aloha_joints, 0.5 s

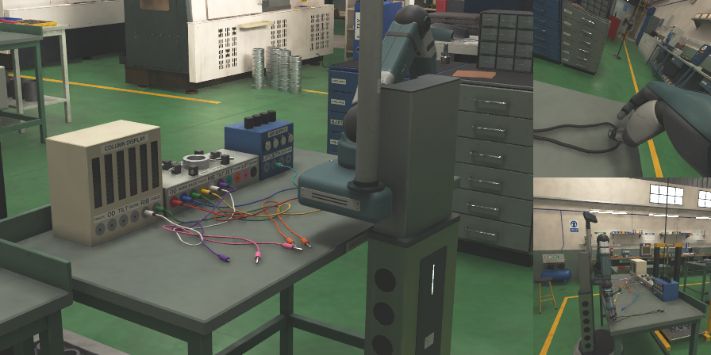R joints 85 39 123 -28 27, 136 -539 25, 29 -18 -94, -28 -96 10, 11, tips 15 28 124, 15 65 125, 7 44 73. Torso joints 665. Base. Camera -1111 1775 767, 62 -73 -28, -76 -65 0
[1.483, 0.679, 2.140, -0.486, 0.468, 0.11, 0.015, 0.028, 0.124, 0.015, 0.065, 0.125, 0.007, 0.044, 0.073, 0.665, 0.000, 0.000, 0.000]

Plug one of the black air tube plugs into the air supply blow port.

[1.483, 0.547, 2.164, -0.379, 0.468, 0.11, 0.015, 0.029, 0.124, 0.015, 0.064, 0.125, 0.006, 0.044, 0.074, 0.665, 0.000, 0.000, 0.000]
